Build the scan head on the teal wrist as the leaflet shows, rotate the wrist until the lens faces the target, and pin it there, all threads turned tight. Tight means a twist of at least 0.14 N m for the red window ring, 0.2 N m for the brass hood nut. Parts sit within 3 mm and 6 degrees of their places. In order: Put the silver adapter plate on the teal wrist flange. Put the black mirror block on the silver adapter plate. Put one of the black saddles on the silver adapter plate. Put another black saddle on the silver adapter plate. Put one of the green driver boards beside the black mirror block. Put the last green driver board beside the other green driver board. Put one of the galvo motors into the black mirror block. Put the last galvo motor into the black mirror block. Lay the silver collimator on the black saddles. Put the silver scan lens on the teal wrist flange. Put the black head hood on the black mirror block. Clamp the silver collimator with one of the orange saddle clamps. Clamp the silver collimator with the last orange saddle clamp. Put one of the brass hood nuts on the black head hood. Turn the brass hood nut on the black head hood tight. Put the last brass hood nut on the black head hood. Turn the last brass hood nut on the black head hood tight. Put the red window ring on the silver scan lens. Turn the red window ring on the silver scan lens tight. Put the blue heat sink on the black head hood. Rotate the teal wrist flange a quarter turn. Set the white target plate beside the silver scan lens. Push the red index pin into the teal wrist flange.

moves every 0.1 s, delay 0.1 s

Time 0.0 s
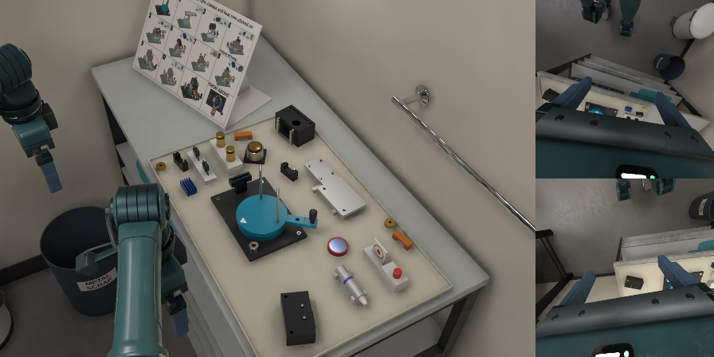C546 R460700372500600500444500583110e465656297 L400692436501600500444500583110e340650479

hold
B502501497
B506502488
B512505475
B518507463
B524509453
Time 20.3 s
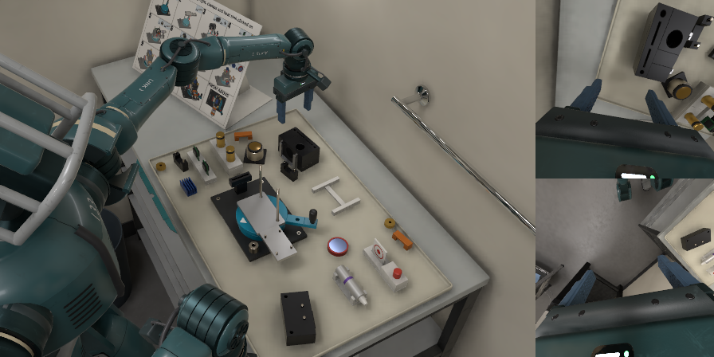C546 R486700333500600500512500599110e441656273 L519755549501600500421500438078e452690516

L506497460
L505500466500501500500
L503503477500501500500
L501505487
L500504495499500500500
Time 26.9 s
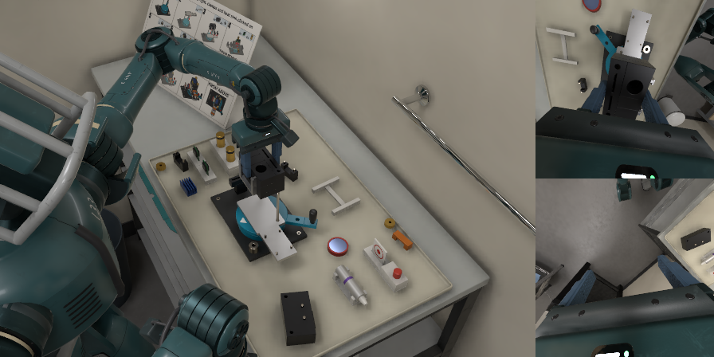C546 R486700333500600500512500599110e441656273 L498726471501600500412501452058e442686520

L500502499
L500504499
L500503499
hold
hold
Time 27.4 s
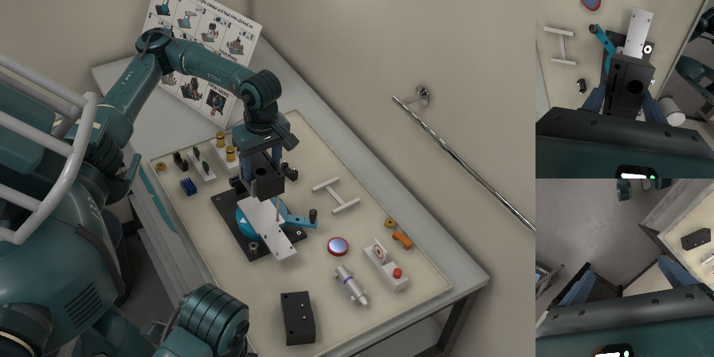C546 R486700333499600500512500599110e441656273 L498728471501600500412501452058e442686520

L500503499
L500511499
L500520499
L500525499
L500527499499500500500
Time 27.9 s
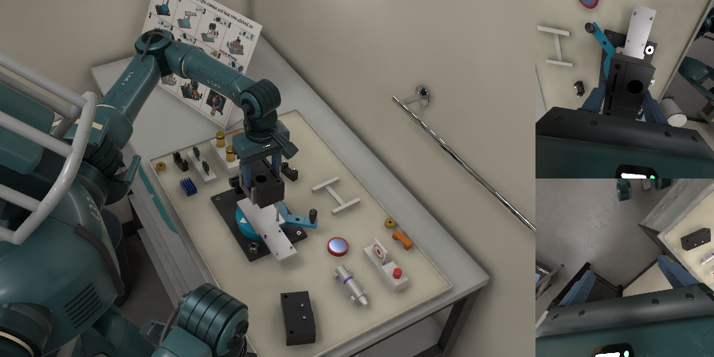C546 R486700333500600500512500599110e441656273 L498737471501600500412501452058e441688520

L500526499
L500523499
L500519499
L500514499
L500510499
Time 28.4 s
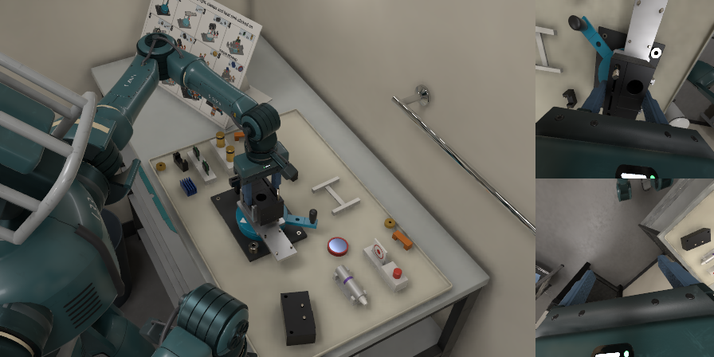C546 R486700333500600500512500599110e441656273 L498750471501600499412500452058e441690520

L500506499
L500503499
hold
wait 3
L501500500500500500510
hold
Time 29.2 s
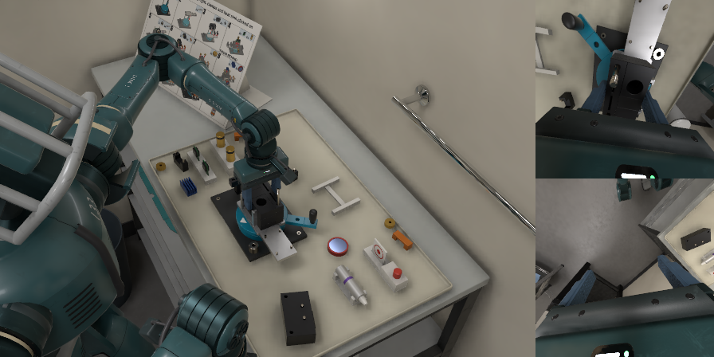C546 R486700333500600500512500599110e441656273 L498753471501600499412501452058e441690520

hold
hold
L499500500
L499497500
L499493500
L500486500
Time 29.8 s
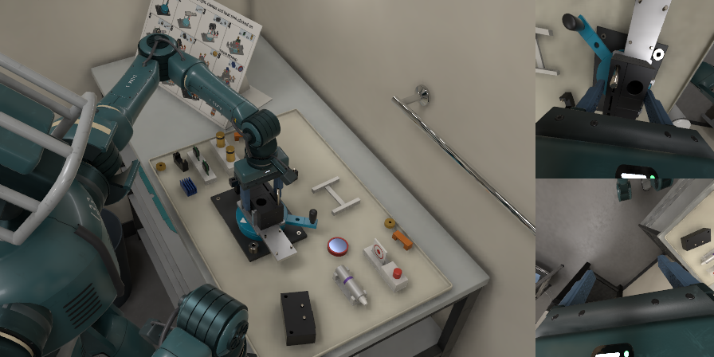C546 R486700333500600500512500599110e441656273 L498752471501600499412501452068e441690520

L502480502500499500500
L509479512500490500500
L517482522500479500500
L522490528500470501500
L524496530500464501500
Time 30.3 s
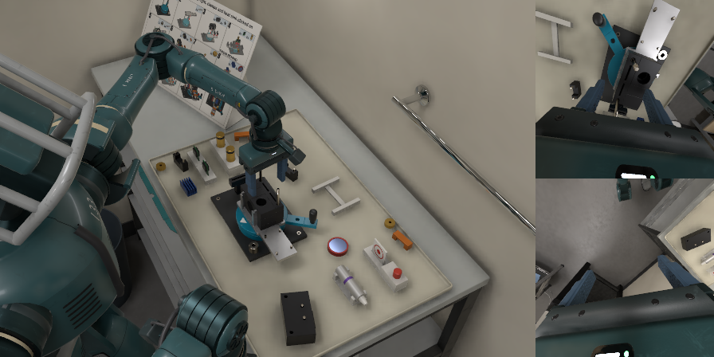C546 R486700333500600500512500599110e441656273 L503742477501600499425500434068e441689520

L524500530500461500500e506496497
L523501530501460500500e507494497
L522502529501459500500
L520504529501459500500
L517509530500460500500
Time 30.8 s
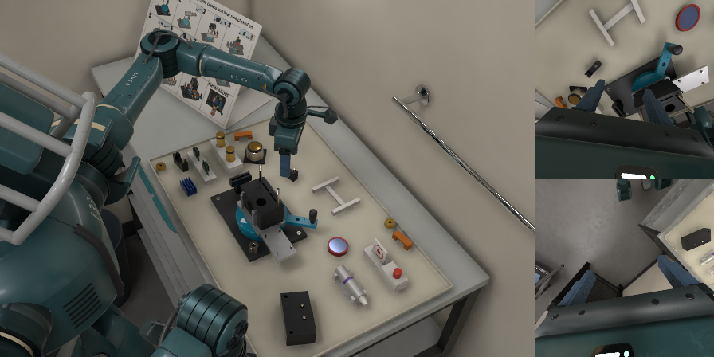C546 R486700333500600500512500599110e441656273 L516742494500600499491499400068e445687519

L513514530500461500500
L505521529501463500500
L498526526501466500500
L492527520501475499500
L488525514500484499500
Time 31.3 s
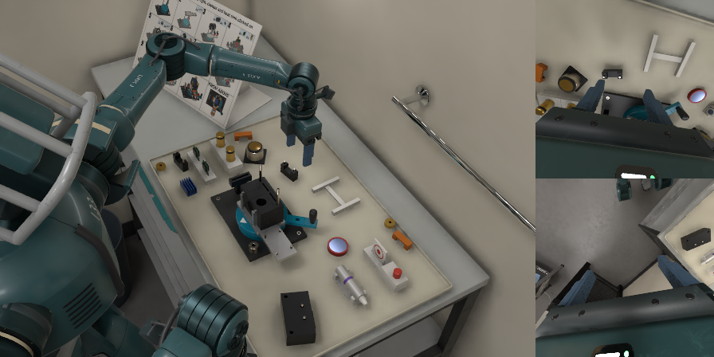C546 R486700333500600500512500599110e441656273 L519753509500600499557499418068e444690519

L489518508500492500500
L492512504
hold
L499502500
L500500500
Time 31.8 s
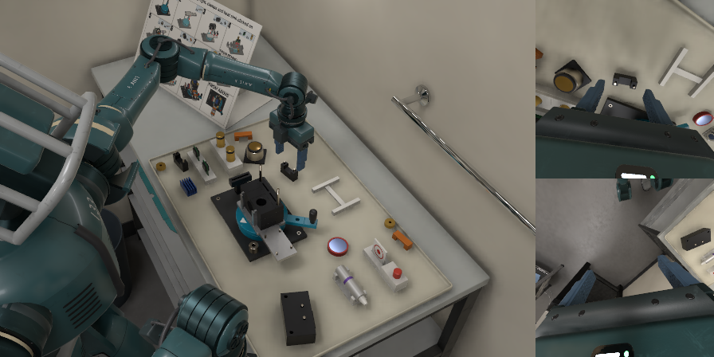C546 R486700333500600500512500599110e441656273 L515760512501600499565499424068e441691520

hold
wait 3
L500504500
L501509500500499499500
L501515500500498499500
L501518500
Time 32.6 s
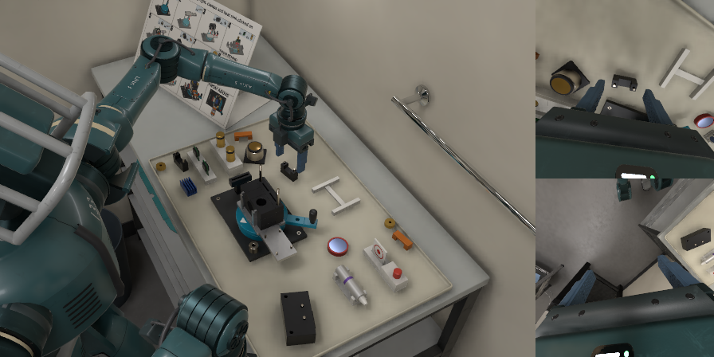C546 R486700333500600500512500599110e441656273 L515764512501600499566499425068e442692520

L500517500
L500514500
L500510500
L500506500
L500503500
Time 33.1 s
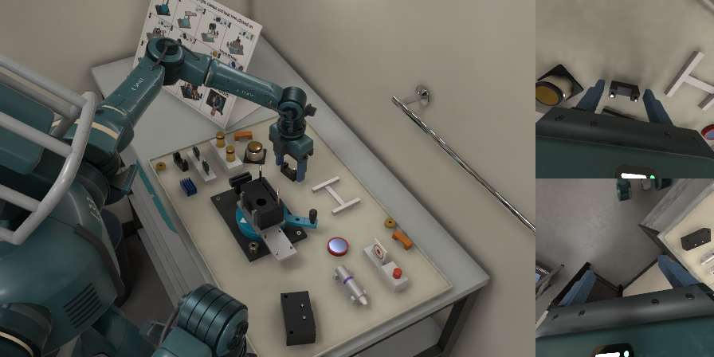C546 R486700333500600500512500599110e441656273 L516771512501600499566499425068e444692519

hold
hold
L500500500500500500460
L500500500500500500460
L500500500500500500460
L500500500500500500460
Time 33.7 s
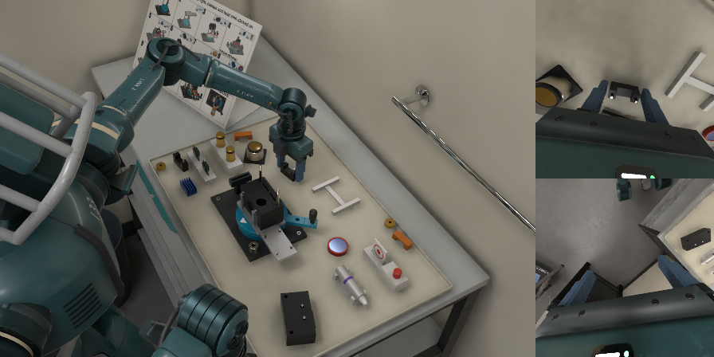C546 R486700333500600500512500599110e441656273 L516771512502600499566499425050e444692519

L500500500500500500490
L500500500500500500490
L500500500500500500490
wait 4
L500494500
L500488499
L501483493500503500500
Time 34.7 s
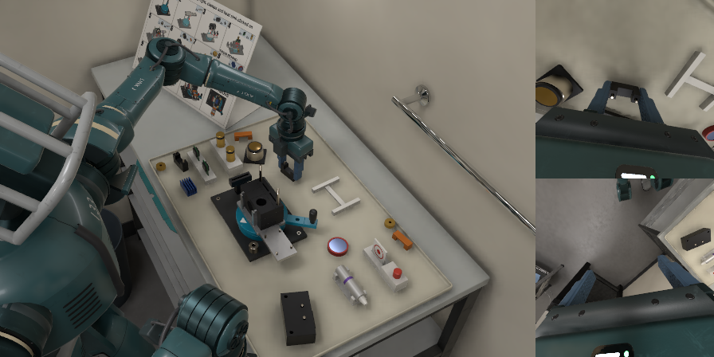C546 R486700333500600500512500599110e441656273 L515769512501600499566499425047e443692519

L503480486500508500500
Re500500500 L505478474500517500500e506493498
L507478465500524500500
L508479461500528500500
L507481461500530501500
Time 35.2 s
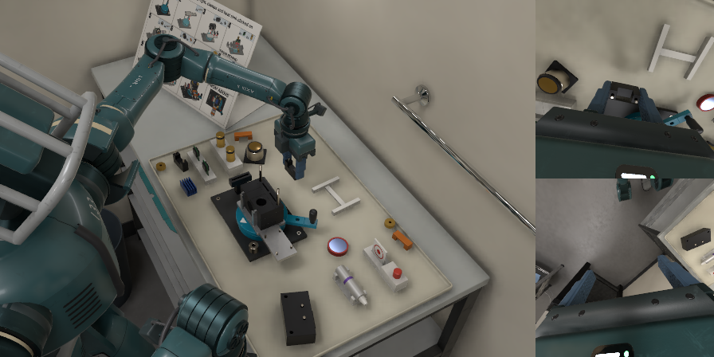C546 R486700333500600500512500599110e441656273 L518758499502600500542499409047e446689518

L507483462500532500500
L507484461500533500500
L507484461500533500500
L507484461499534500500e521489488
L505485461499534500500
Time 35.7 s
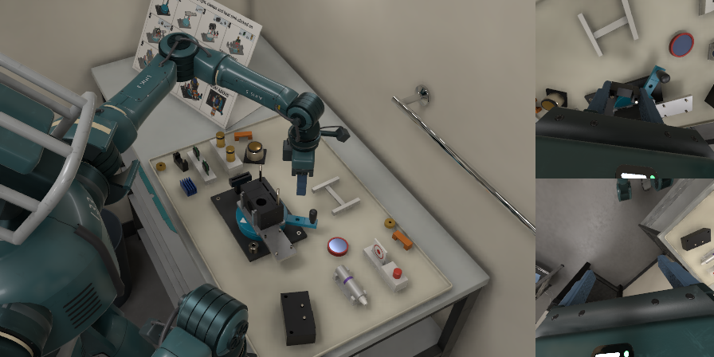C546 R486700333500600500512500599110e441656273 L522749478501600500481500402047e457685513

L502486460500533500500
L495492459500533500500
L488498460500532500500
L478507469500529500500
L470515480500525500500
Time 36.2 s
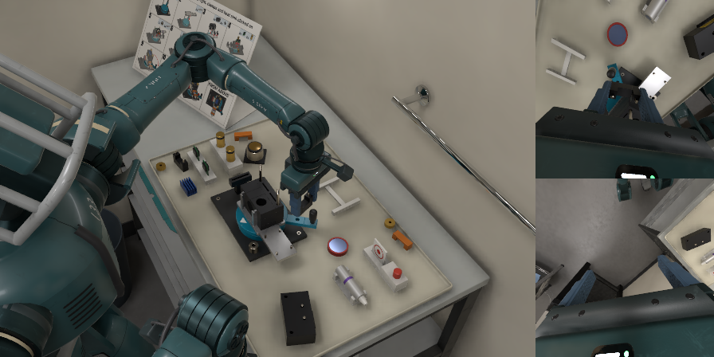C546 R486700333500600500512500599110e441656273 L519745456501600500427501432047e464682508

L469519491499518500500
L474518498499511501500
L482513501500505501500e492501505
L488509501
hold
